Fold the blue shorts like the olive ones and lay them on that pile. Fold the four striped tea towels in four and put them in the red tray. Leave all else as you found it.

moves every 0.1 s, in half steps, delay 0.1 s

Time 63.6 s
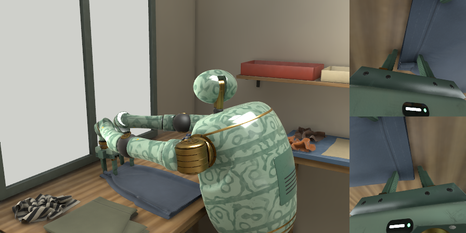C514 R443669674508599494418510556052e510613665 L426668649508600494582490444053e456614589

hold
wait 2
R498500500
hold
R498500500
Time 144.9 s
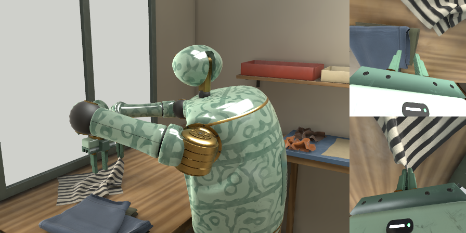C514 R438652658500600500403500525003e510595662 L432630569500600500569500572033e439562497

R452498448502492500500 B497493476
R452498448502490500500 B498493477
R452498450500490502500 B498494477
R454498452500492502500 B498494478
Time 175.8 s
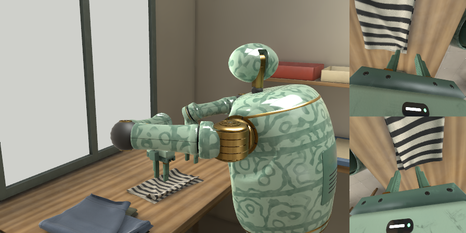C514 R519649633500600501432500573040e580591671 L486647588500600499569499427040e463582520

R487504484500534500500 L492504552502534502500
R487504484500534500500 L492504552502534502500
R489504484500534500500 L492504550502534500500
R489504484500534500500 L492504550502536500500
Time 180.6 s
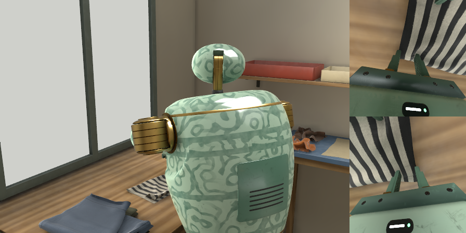C514 R522670633500600500565500576039e592599640 L499668653500600500435501424036e473602586

hold
L500506500
hold
hold
R500508500500500500495 L500506500498500500494
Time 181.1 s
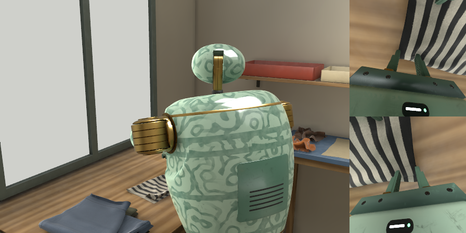C514 R522670633500600500565500576039e592599640 L499668653500600501435501424039e473602586

hold
hold
hold
R502510500498502500494 L498506498500500500495
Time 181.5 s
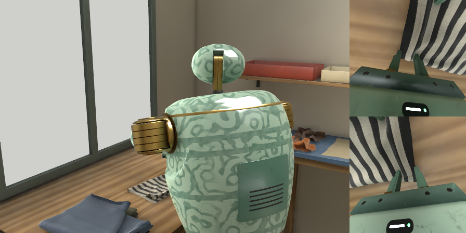C514 R522670633500600501565499576035e591599640 L499668653500600500435500424033e474602586

hold
hold
R500510498500500500494 L498506498498500502494
hold
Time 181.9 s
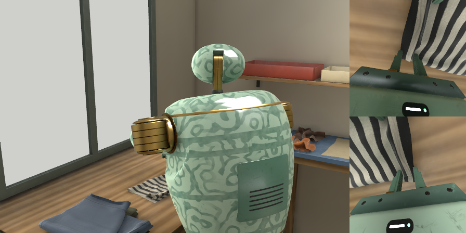C514 R522670633500600500565500576024e592599640 L499668653501600501435501424023e473602586

hold
hold
R500510498498500500493 L498506498500498500494
hold
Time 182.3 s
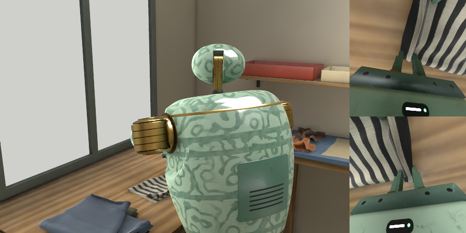C514 R522670633500600501565499576019e592599640 L499668653500600501435500424019e473602586

L498506498498500500500
hold
R500510496498500500494 L498506498498500500493
hold
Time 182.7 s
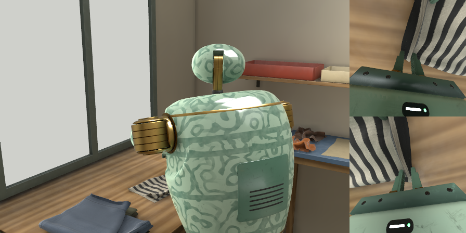C514 R522670633500600501565499576014e592599640 L499668653500600501435501424015e473602586

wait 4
R500508496498500500493 L498506498500500500493
R500504496498500500493 L498502498500500500493
R498494494 L494494494
R496480490 L492480490498500500500
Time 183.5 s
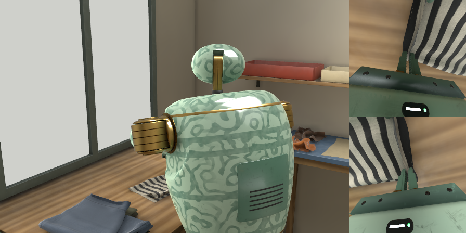C514 R521670633500600501565500576006e592599640 L499668653500600501435501424008e472602586

R492470486 L490470486
R489464484 L487464484500500500495
R479462475500500500490 L481460475e446480492
R469456463 L471456463e427476487
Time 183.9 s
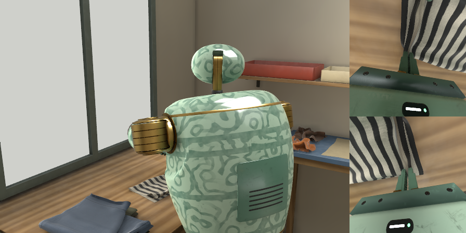C514 R520664631500600500565500576006e590595641 L497663650500600501435501424002e466600585

R464452455 L462452455
R464452455 L460452453
R464454457 L464452455
R464454457 L464454455
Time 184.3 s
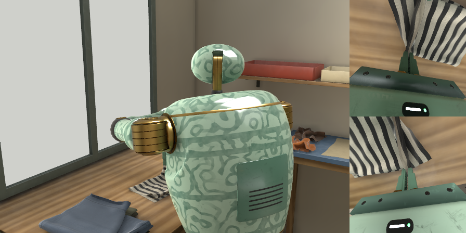C514 R513655623500600500565500576005e582589642 L490653642500600501435501424002e450595581

R464454455 L462454455
R466458457 L465456459
R479474473 L479472473
L494488488
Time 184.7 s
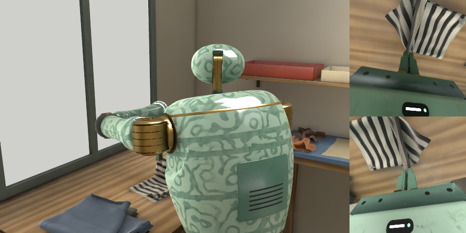C514 R505645614500600500565500576005e572581641 L482644633500600501435501424002e438589575

hold
hold
R500498498
R498502494502500498500 L496504496502500498500
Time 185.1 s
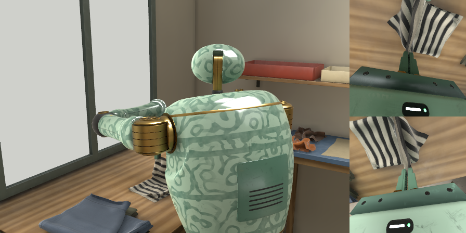C514 R504644613500600500565500576005e571581640 L482642632500600500435500424002e436588575

R487518484508500494500 L487518484506500494500
R477532475512500490500 L477530473512500490500
R473536469514500488500 L471536467516500487500
R473534467516500487500 L475536467516500487500
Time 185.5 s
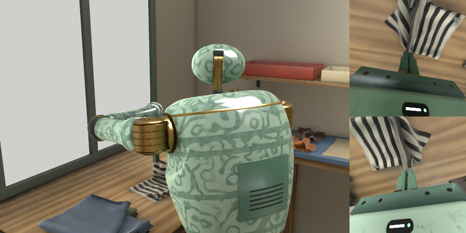C514 R502648610504600504565494576005e564581638 L479646629504600505435506424002e431592570

R475536467516500487500 L477536467514500488500
R475536469516500489500e433516460 L475534467514500488500
R475536469514500490500 L473536467514500488500
R475536467514500488500 L473536467516500487500
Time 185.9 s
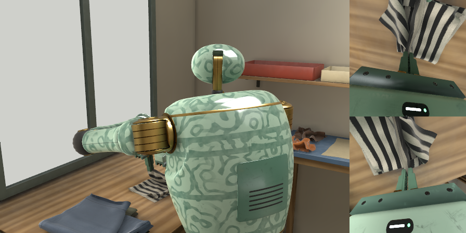C514 R496655603513598515564480574005e548582631 L473654623513598515436520426002e421601557

R473536467516500487500 L475536467516500487500
R475530471514498490500 L477530473514500490500
R487516482 L487518484
R498504494502500500500 L498506494502500498500
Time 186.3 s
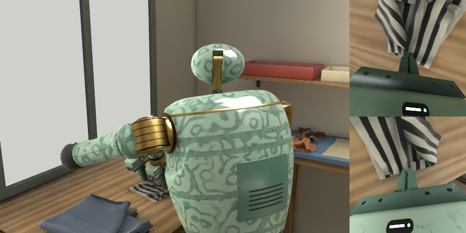C514 R490663597522594525561467572005e535585620 L468661616521594525438533429002e415608542

hold
hold
hold
hold
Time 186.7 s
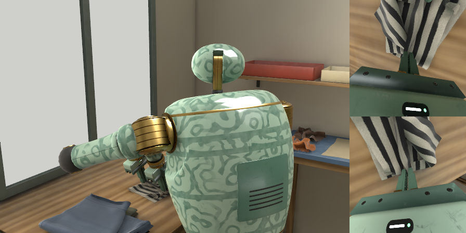C514 R490664596522594526561466571005e534586619 L467662616522594526439534429002e415609540

hold
R492504496504500496500 L492504496504500498500
R484508493506500494500 L482508493506500496500
R478510491508500494500e477518471 L476510491508500494500
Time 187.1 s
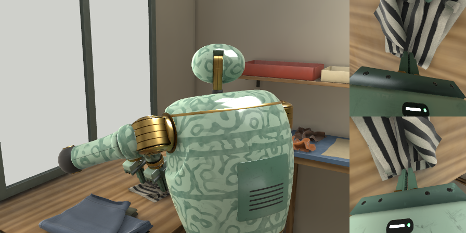C514 R489664596524593527561464571005e533586618 L466663615523593527439536429002e414609539

R478510493508500496500e479524471 L478510493508500494500
R480512491508500496500e479524469 L480510493508500494500
R482510491508498496500e481522469 L480510491506500494500
R488506494
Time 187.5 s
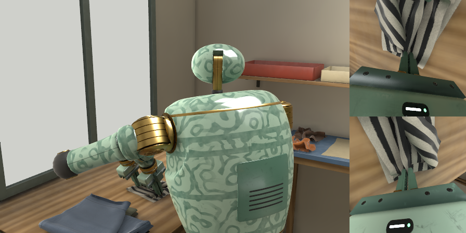C514 R484667594528591532559458569005e528590611 L461665614528591532441542431002e412610533

R496502498 L496502496502500500500
R500500500500500500500 L500502500
R500500500
hold
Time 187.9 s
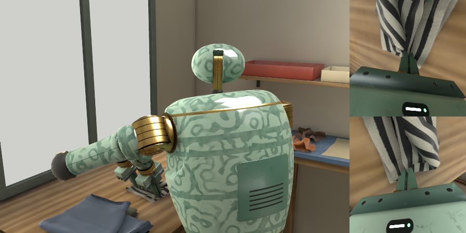C514 R483667593528590533558457569005e526592609 L460665613528590533441544432002e412611530

L500500500
R500500498498500500515 L500500500498500502517
R496500494490500508500 L496500494490500508500
R492498488481500517535 L492500488481500515535
R490496486475500521500 L490498486475500521500
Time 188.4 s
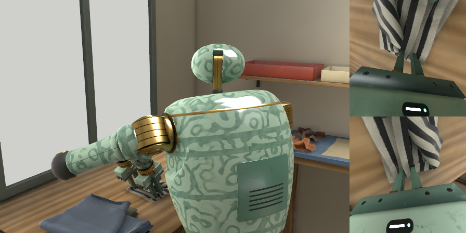C514 R483667593526591531559460570020e527592610 L460666613526591531440541431019e412610531

R487500482473500523500 L487498484473500523500
R487500484477500521500 L488498486475500521500
R490502486479500519500 L490500488477500519500
R492504488479500519500 L492502488479500519500
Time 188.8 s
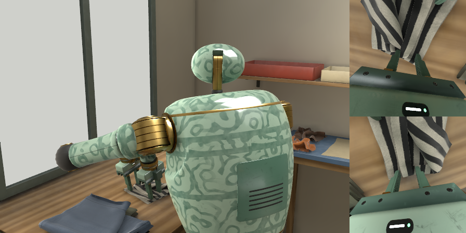C514 R480667590512598514564482575040e535596618 L457665610512598514436518426039e413606540

R492504488479500517500 L492504486481500519500
R487502482486500510500 L487502482486500512500
R483500477 L481500479
R479498473 L477500473
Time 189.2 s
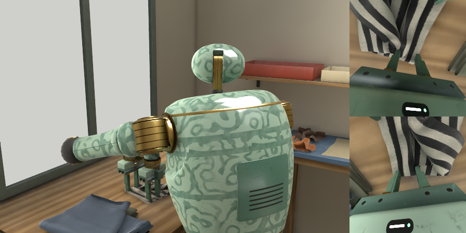C514 R478668587501600500565499576040e540601621 L455666607500600501435500424040e415603546

R481496477 L481496475
R492468490 L494468488
R504436504 L504436506
R512418512 L512418514
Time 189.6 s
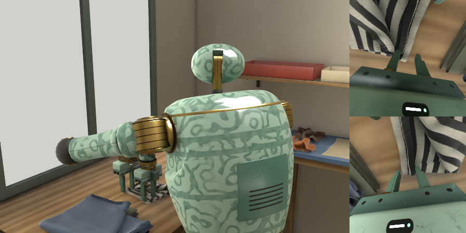C514 R474665583501600500565500576040e536599618 L451664603500600500435500424039e413601542

R514420514 L514420514
R508446510 L508446508
L502478504
hold
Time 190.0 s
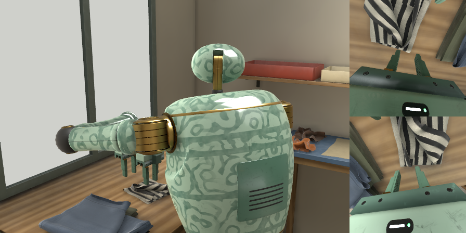C514 R476650586500600500565500576040e538588622 L453649605500600500435500424039e412593545

hold
L502500498
R502498498
R512502510500500500497e512510512 L510504510
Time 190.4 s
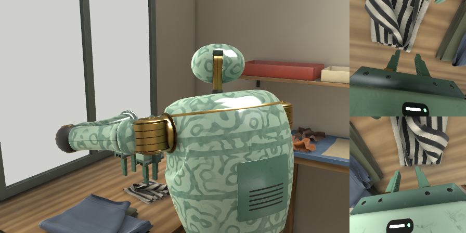C514 R476650586500600500565500576040e538588622 L453648605500600500435500424039e412592545

R533510531e537516529 L529510535
R552518550 L546516556500500500496
R558518556 L552518564
R558520552500500500497 L550520560
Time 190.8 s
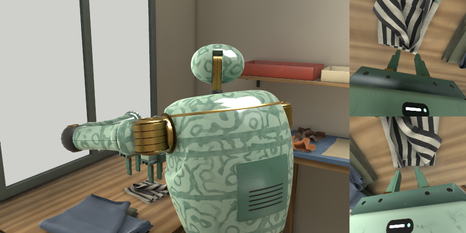C514 R482652592500600500565500576037e545590628 L459650612500600500435500424035e417594553

R556518552 L548518560
R548514544 L542514551
R527508523 L523508527
hold
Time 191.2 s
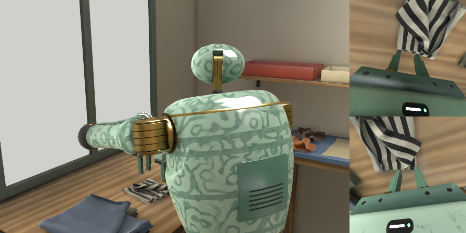C514 R494656602500600500565500576034e558593635 L469654624500600499435499424035e427597565

hold
hold
R502516502498500502500 L504514502498500502500
R504532504496500504500 L508532506496500504497
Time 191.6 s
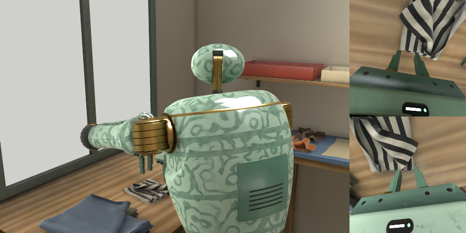C514 R495656603500600500565500576034e559593635 L469655625500600500435500424035e428597565

R508540504494500504500 L510542508494500504500
R508538504494500504500e522542497 L510540506496500504500
R504530502 L506530502
R500522500 L502520500
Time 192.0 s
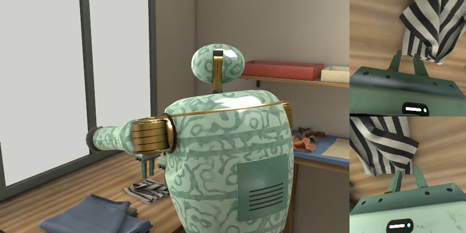C514 R496664604497600496565504576034e563600635 L471662626497600496435496424032e432601568

R500516498 L500516500
R500516498 L500516500500500500500
R502518500 L500516500
R500516500 L500516498
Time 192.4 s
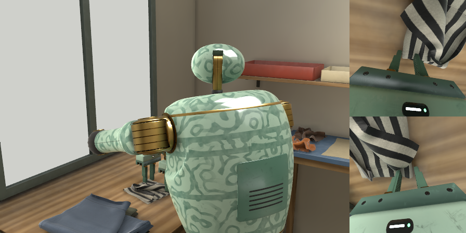C514 R496668604497600496565505576034e564604634 L471667627497600496435495424032e433604568

R500510498
R502510498 L500504500
hold
R502510500
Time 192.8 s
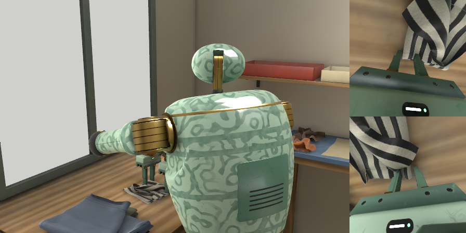C514 R496669604496600496565506576034e564604634 L471668627497600496435495424033e434605568

hold
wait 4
R502510498502500498494 L500504498500500500495
R500510498502500498489 L500504498500500500490
L500504498
